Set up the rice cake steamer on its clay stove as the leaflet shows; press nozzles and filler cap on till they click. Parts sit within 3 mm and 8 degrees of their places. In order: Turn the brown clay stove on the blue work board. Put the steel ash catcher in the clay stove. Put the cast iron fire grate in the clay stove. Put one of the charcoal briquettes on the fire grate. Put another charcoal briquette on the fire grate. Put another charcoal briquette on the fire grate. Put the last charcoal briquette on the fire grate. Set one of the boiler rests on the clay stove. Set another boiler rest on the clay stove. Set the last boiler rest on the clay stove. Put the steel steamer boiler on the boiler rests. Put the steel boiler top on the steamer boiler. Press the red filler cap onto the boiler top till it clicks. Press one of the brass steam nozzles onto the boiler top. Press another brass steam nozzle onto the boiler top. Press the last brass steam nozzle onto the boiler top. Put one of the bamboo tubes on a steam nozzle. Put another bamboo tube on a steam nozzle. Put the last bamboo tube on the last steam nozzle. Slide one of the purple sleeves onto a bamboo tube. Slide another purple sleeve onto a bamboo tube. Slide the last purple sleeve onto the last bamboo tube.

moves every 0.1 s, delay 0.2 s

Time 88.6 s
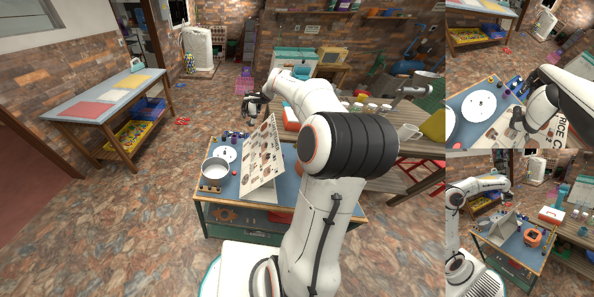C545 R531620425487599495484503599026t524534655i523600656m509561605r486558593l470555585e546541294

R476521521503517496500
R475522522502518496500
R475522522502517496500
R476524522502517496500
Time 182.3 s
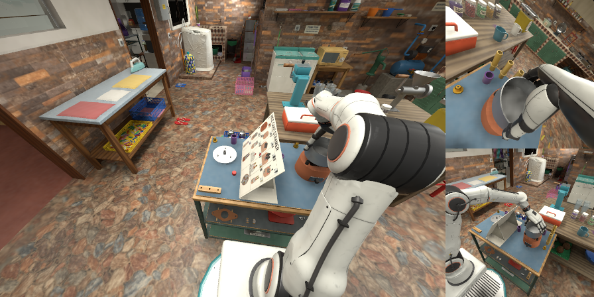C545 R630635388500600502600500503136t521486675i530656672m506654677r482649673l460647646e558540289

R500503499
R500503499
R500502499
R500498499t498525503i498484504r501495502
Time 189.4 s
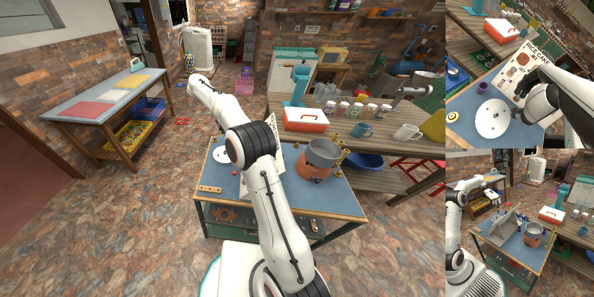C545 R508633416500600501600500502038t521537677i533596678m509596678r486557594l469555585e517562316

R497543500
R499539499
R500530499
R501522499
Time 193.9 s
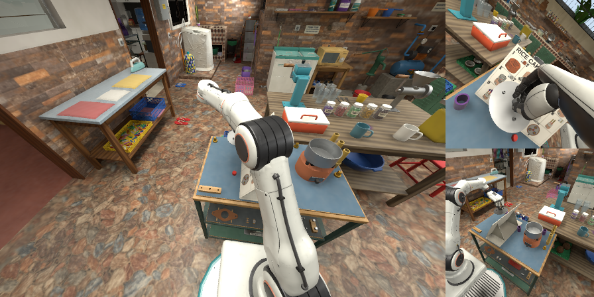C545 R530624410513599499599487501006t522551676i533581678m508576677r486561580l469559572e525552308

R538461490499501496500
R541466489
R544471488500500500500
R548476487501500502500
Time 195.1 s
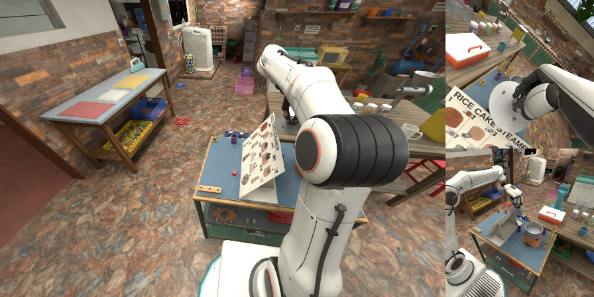C545 R588598396507600499600493501006t522551676i533581678m508576677r486561580l469559572e546538287

R548517486501500502500
R547522487501500501500
R545524487501500501500
R544526487
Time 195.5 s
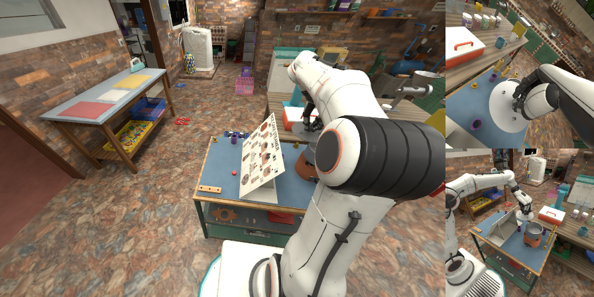C545 R609606390501600500600499501006t521551676i533581678m508576678r486561580l469559572e551537284

R540525488
R531520491
R522514493
R511506497
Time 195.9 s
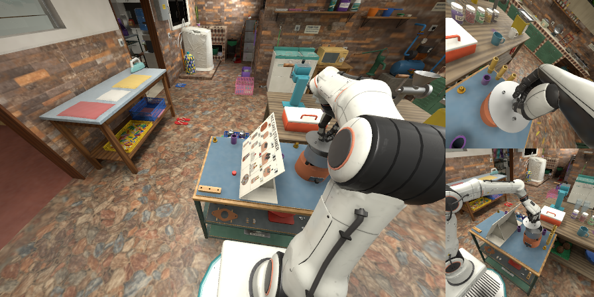C545 R627617385499600500600501502006t521551676i533581678m508576678r486561580l469559572e556538285

R502501498500500500500
R499499499
hold
hold
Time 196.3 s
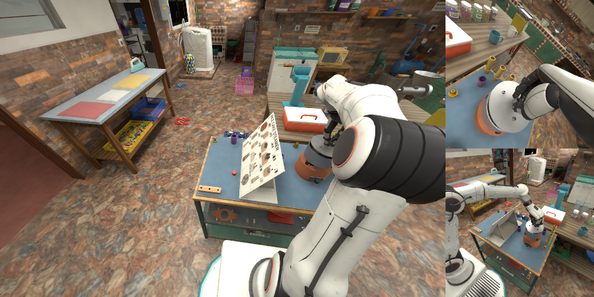C545 R631620384499600500600501502006t521551676i533581678m508576678r486561580l469559572e557538285

hold
R499499500
R498499500
hold
hold
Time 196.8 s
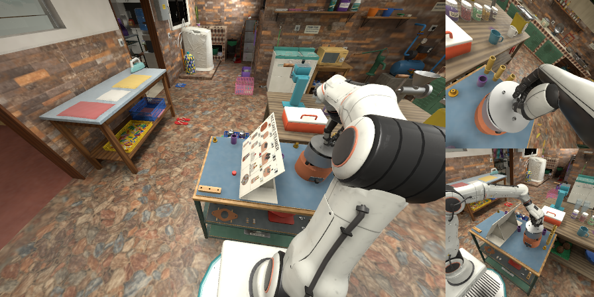C545 R631620384499600500600501501006t521551676i533581678m508576678r486561580l469559572e557539285

hold
R500500499500501499500
R499502500499501498500
R498504501499501498500
R499504500499501499500
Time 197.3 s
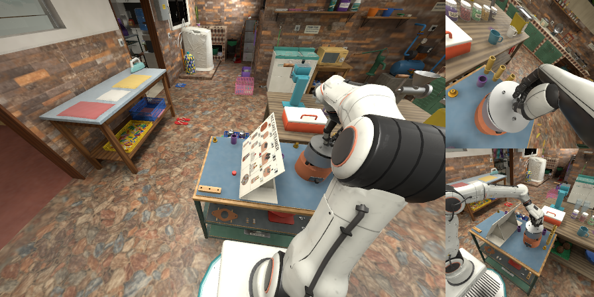C545 R631621385501600499600499500006t521551676i533581678m508576678r486561580l469559572e557539286

R500504499499501499500
R500504499
R499504499
R499504499
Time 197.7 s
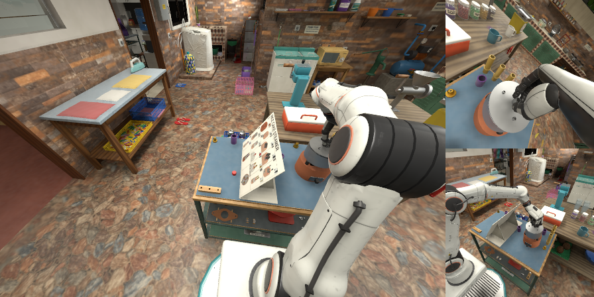C545 R631623385502600498600498499006t521551676i533581678m508576678r486561580l469559572e557539287

R500504499
R500503499
R500498499
hold
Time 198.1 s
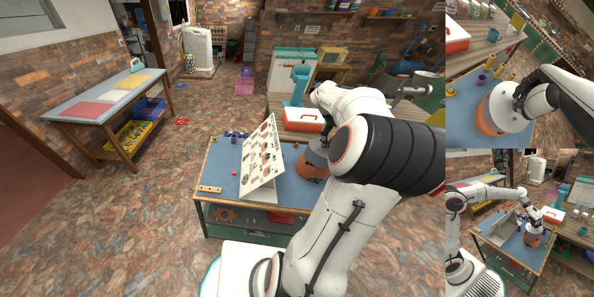C545 R631625385502600498600498499006t521551676i533581678m508576678r486561580l469559572e557539288

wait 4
R500500499t500508497i499495498m500497498
Rt501500500i500499500m500499500
Rt500499500i500501500m500501500
R499500499t500499500i500502500m500502500
Rt500498500i500502500m500503500
Rt500498500i500503500m500503500
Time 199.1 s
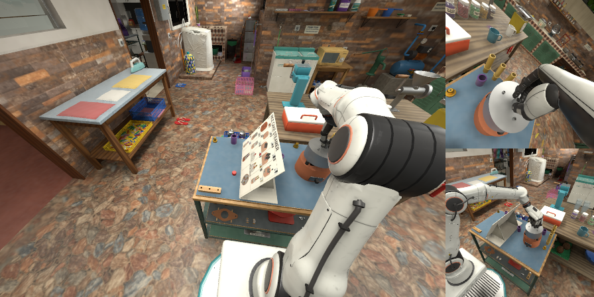C545 R631624385502600498600498499009t521549676i534582678m508577678r486561580l469559572e557539288

R500499499t500492500i500509500m500514500r500500504l501498504
R500496499t500487500i500513500m500520499r500499506l500498504
R500486499t500486500i500514500m500518500r500495507l501497508
R497476499500501500500t500492500i500508500m500509500r500498507l500499505
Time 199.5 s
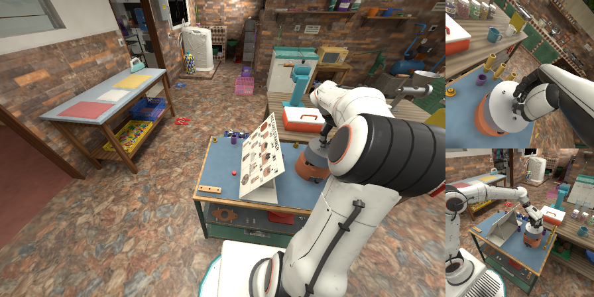C545 R631625385502600498600498499023t521544676i534589678m508587678r486560582l469558575e557539288

R480474497500506499500r500499507l500500504
R462477497501511498500l501500502
R450479497501514497500r500500503l501499503
R448483496501515498500l501500502
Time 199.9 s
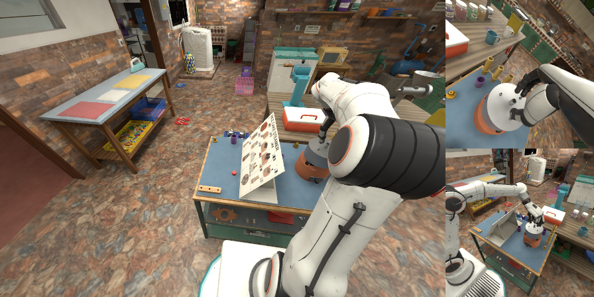C545 R625616384503600499600497493046t521533676i534600678m508601678r486557591l469556581e554538286

R446484497502516499500l500500502
R446485497502516499500
R445486498502515499500
R445488498502515499500
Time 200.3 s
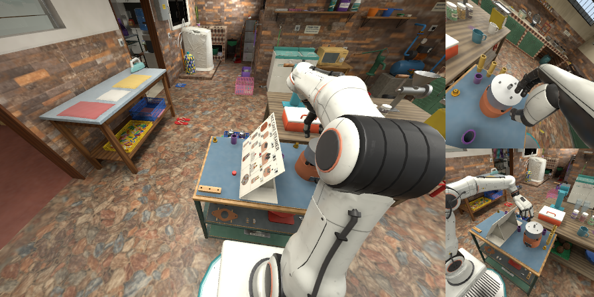C545 R603608384507600502595494470046t521533676i534600678m508601678r486557593l470556584e548538286

R446489497503515500500
R445491497503515500500
R444495497503516499500
R444501498503516499500
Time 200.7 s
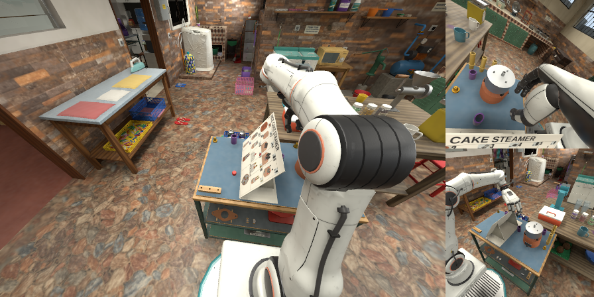C545 R580602383511599506586494449046t521533676i534600678m508601678r486557593l469556584e543539289

R448511498503517500500
R450521497502518501500
R456531497501517503500
R461539498501517504500
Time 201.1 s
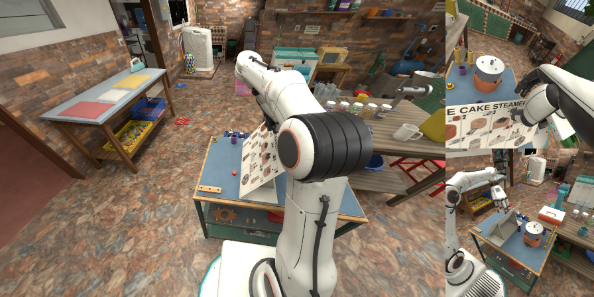C545 R556604382515599508570495429046t521533676i534600678m508601678r486557593l469556584e537543296

R467543498501517505500
R469546497500517505500
R471547497500517505500
R473548497500516506500
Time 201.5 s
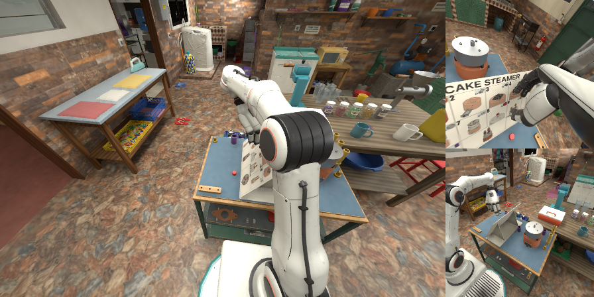C545 R538624382513599505547499412046t521533676i534600678m508601678r486557593l469556584e533548305

R476548497500516506500
R477548497500517506500
R478548497500517507500
R480546497500516507500
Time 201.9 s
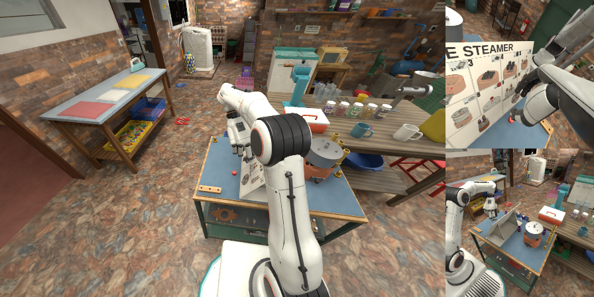C545 R528642381509600502526500404046t521533676i534600678m508601678r486557593l469556584e531555313

R484537497500512506500
R488526498500509504500
R494513498
hold
